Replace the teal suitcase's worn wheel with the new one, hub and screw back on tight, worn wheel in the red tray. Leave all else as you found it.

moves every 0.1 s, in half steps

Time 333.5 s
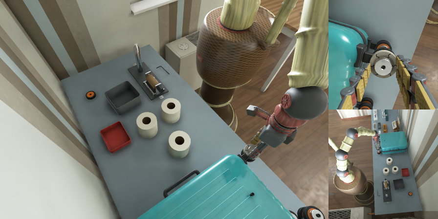C555 R579653313500600500562500578045e585514393

R500504504
hold
hold
hold
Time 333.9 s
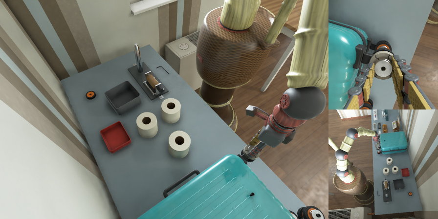C555 R579654313500600500562500578030e585515393

hold
hold
hold
R502484503
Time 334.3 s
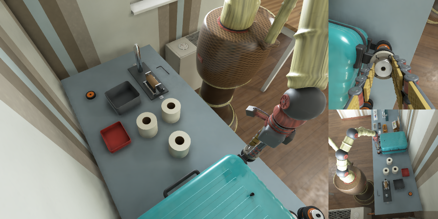C555 R579653313500600500562500578030e585515393

R501470502500504500500
R491456494500520500500
R480454484500538500500
R467464471500552500500
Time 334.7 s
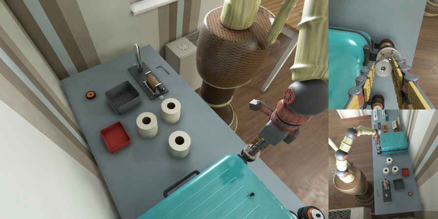C555 R576645310500600499576500565030e584512395

R460480464500558500500
R457490459500558500500
R454494458500558500500
R454496458498558501500
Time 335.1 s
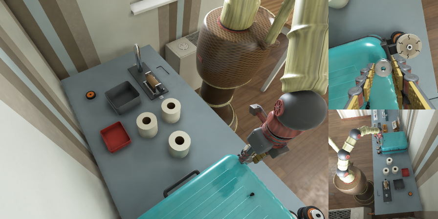C555 R566644301501600500597499526030e579517390

R455500460499558503500
R456510462499558503500
R463518464498554501500
R477522479498536501500
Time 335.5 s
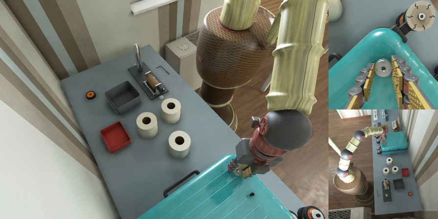C555 R557647293500600500599500486030e574525384

R491518494498516501500
R500510504
R503502505499500498516
R502498503500500500500
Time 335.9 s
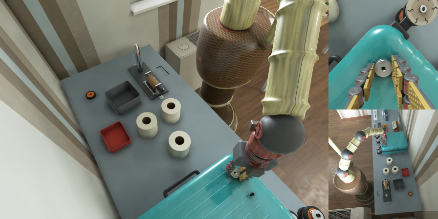C555 R557650292500600500598500482030e574528383

hold
hold
hold
hold
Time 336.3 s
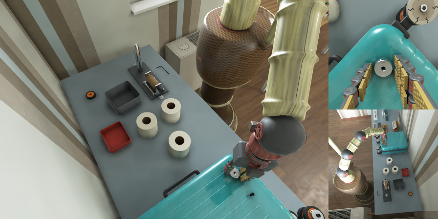C555 R557650292500600500598500482045e574528383

hold
hold
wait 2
R502474503
R503452505500504500526
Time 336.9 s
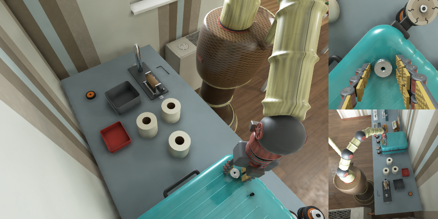C555 R557649292500600500598500482046e574527383

R516450518499518498500
R535468537500536500500
R550482549500550500500
R557488551500558500500
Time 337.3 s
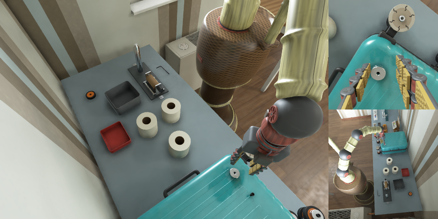C555 R563642298500600500592500460048e577519389

R558496558500562500500
R558500558500562500500
R553508554502558499500
R546516546502552499500
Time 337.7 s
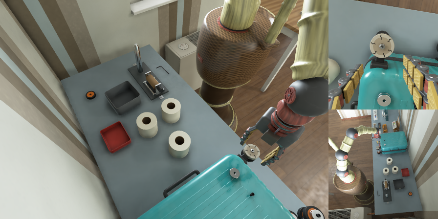C555 R575643309500600499565499424072e583511395

R529522531502534499500
R514518515500516500500
R503510505
R502504503
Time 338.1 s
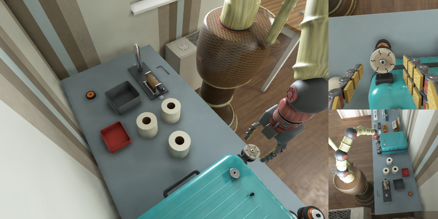C555 R579647313500600500551500414072e585512396

hold
hold
hold
R499526503
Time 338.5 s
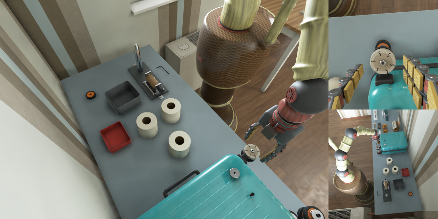C555 R579648313500600499552500414072e585512395

R499552503500500500473
R500548504
R501522502
R502504503
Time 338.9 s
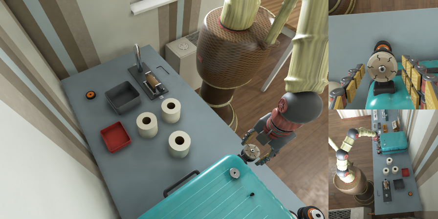C555 R579657313500600500552500414064e585517392

R502500506
hold
hold
hold
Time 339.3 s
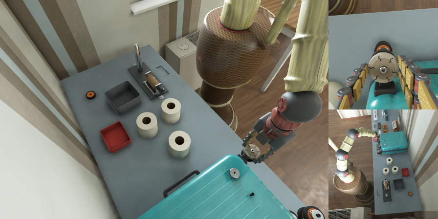C555 R579657313500600500552500414053e585517392

hold
R501484502500500500490
R501472502
R501464502
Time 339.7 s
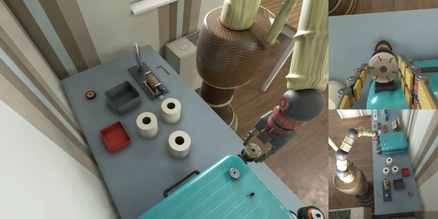C555 R579654313500600500552500414052e585516393

R498462504
R479450509497502507500
R454438513494504513500
R429432519485506521500
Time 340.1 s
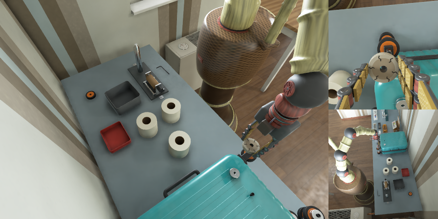C555 R572643315494600497550500413052e584509398

R414438525478508528500
R401458528471510533500
R394480528468512535500e491478537
R398502525469514534500
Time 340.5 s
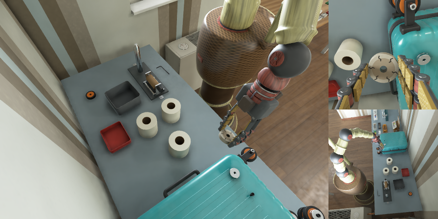C555 R551636320471593477544492410052e582500411

R404512524471514533500
R405522526475514531500
R401524528476516530500
R396526531480516527500
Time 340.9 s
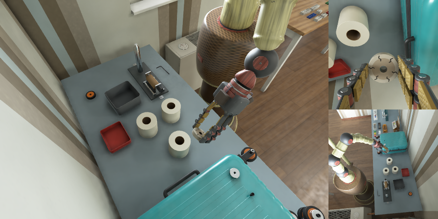C555 R529641325449580467536485408052e579506416

R398528530485514524500
R398528530491514520500
R398530530497512514500
R396530531504510507500
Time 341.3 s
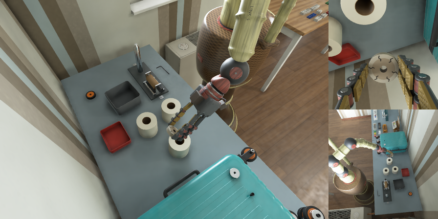C555 R507648331438572469529484406052e573517417

R397530533510508501500
R398528530516506495500
R399530532520504490500
R401528531521502481500
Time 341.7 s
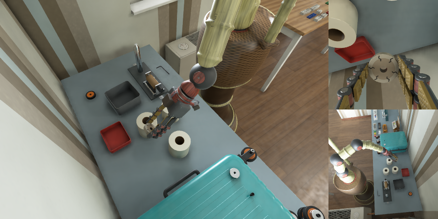C555 R485655338441578481525495403052e560521412

R404528531523500476500
R410526530523498473500
R419528529521498470500
R424526525518498469500
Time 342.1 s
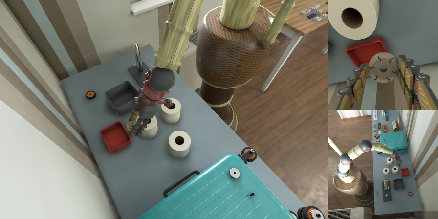C555 R466662344460591494525505403052e540521406

R422530524516498466500
R420536523513496461500
R418544524507496460500
R420550523503496460500
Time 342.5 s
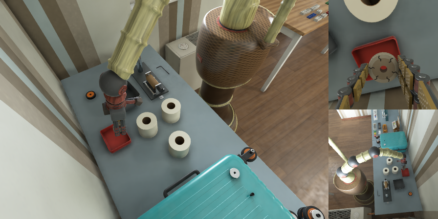C555 R448672348488599502529506404052e520536405

R433558522498498471500
R449560516494500483500
R473546510496500493500
R492526505
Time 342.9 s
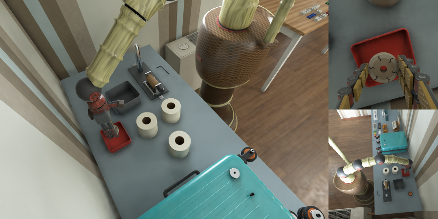C555 R438684351501600500530500405052e507556407

R501512502
R504504502
R502500503
hold
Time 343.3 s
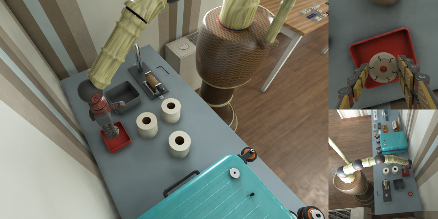C555 R438685351500600500530500405052e507557407

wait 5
R504496502
hold
hold
hold
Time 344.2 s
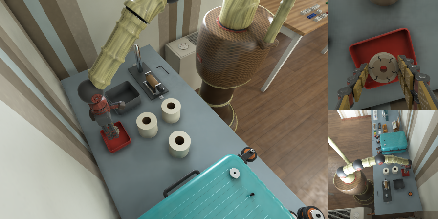C555 R438685351500600500530500405052e507557407

R504516500
R506538498
R506552498
R502546499
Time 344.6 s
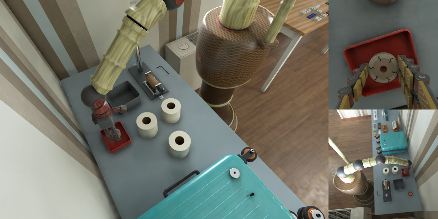C555 R439692350500600500530500405052e506563406

R504534502
R502518503
R502506503
R502502503500500500514
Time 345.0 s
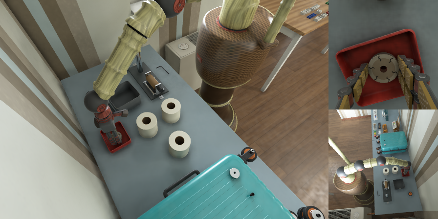C555 R439698350500600500530500405052e506568405

hold
hold
hold
hold
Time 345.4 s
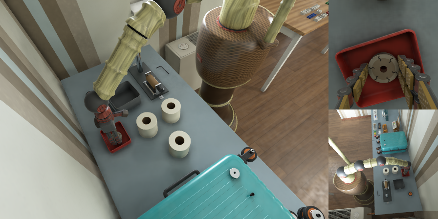C555 R439699350500600500530500405055e506568405

hold
hold
hold
hold
hold
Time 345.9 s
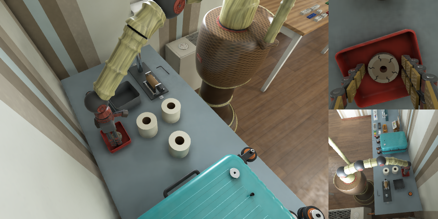C555 R439699350500600500530500405066e506568405

R502484503
R502470503
R501456502
R503452505501500502508
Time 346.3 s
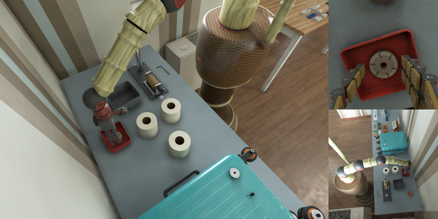C555 R439693350500600500530500405066e506564406

R493440514502504511500
R482430528503510524500
R471426540502516537500
R466432550497520547500
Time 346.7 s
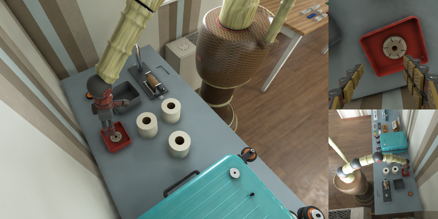C555 R434679356480598502521507402075e511548408

R464440554494520549500
R464444552490520547500
R463450553489522545500
R459454558488526544500
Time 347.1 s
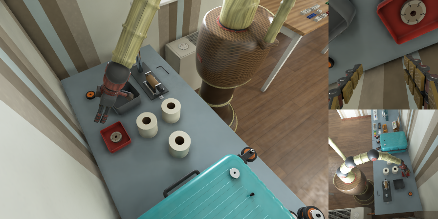C555 R426668367449586501503503400074e518534414

R453458568489526538500
R445464581487528532500
R439476589489528519500
R439490594493524504500
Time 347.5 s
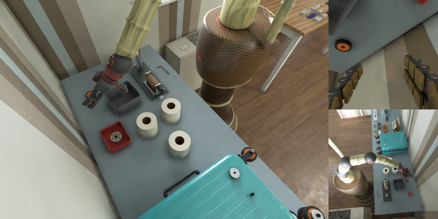C555 R415663384435576506483493402074e520535423

R440504591499520487500e451520531
R444518586499518472500
R451524579498514463500
R461528568497512459500
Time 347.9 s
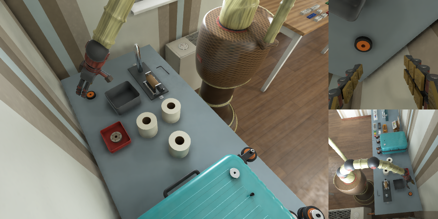C555 R403667402453588512471497404074e508537430

R467530559496510457500
R471536554492510455500
R470540553490510454500
R473550551485510458500
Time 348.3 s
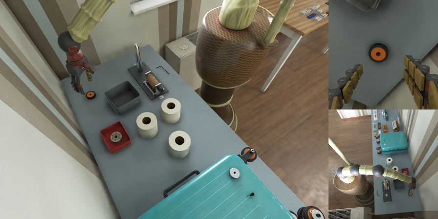C555 R396676413486599509464503407074e493550438

R474558545482510464500
R484554534483510478500
R495538518492506491500
R502516506
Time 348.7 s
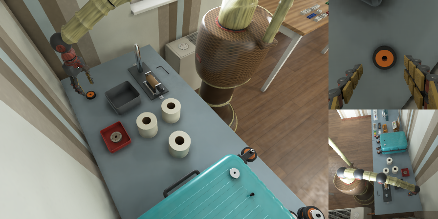C555 R392687419501600500459500409074e484571445

R504504500
hold
hold
hold
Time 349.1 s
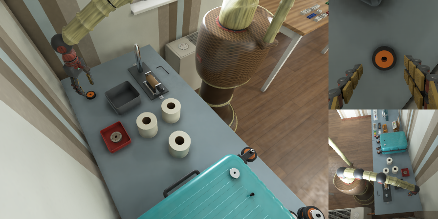C555 R392687419500600500459500409074e484572445

hold
hold
R504514500
R506534498
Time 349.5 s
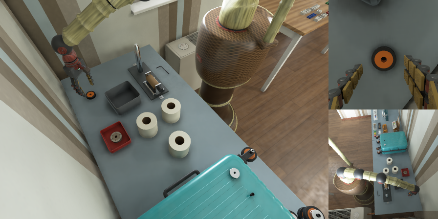C555 R392690418500600500459501409074e484573445

R506548498
R502542499
R503530501
R505516504498500501471e501560502
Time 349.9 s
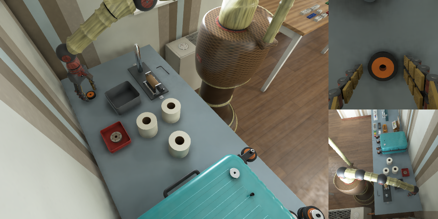C555 R392699418500600501459501409074e484583444

R504506502
hold
R504498502
hold
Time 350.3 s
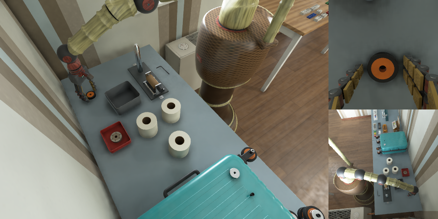C555 R392700418500600500459500409070e484585445

hold
hold
hold
hold
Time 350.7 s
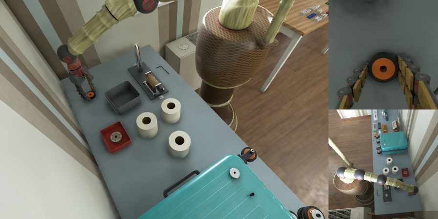C555 R392700418500600500459500409053e484585445

R507458500497500499500
R511422498496500500500
R520400490489498505490
R540408484483498506500
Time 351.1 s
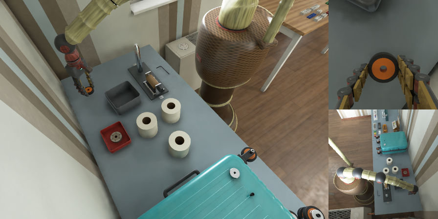C555 R395686416498600494460494409052e486569446

R550416475478496510500
R559422469477494512500
R567430464477492512500
R574432457476492515500
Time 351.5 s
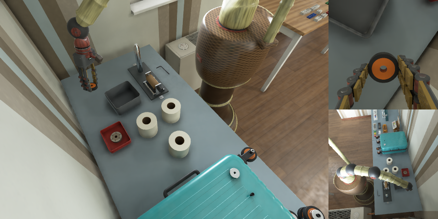C555 R408670409488597478465475410052e496542448

R581440453475490516500
R587448451473486517500
R592458450475484516500
R593468449478484517500
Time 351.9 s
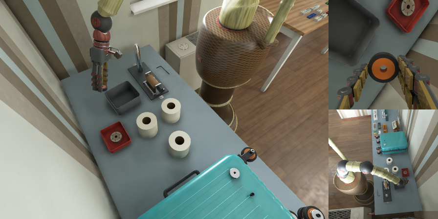C555 R427660398478589460479455413052e511525450

R593474449478484517500
R595476448478484514500
R595476448479482511500
R595476448480480510500
